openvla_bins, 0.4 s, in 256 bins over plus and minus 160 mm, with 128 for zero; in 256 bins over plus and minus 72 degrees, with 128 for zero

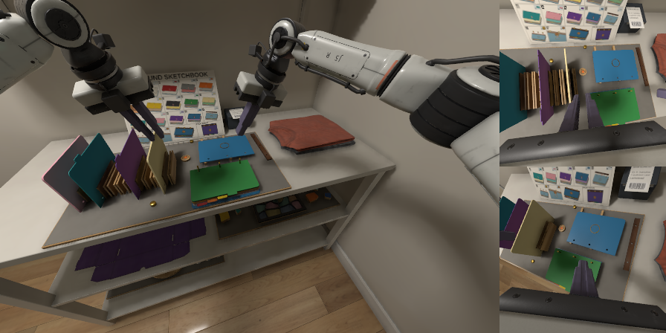R -29 -114 525, -41 56 72, 84 -6 53, 0. L -266 -91 469, 7 47 88, 94 -33 11, 16. Base. Camera 438, 0 -75 -66

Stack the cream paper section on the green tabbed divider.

128 128 128 128 128 128 0 109 134 120 114 122 139 31 128 128 128
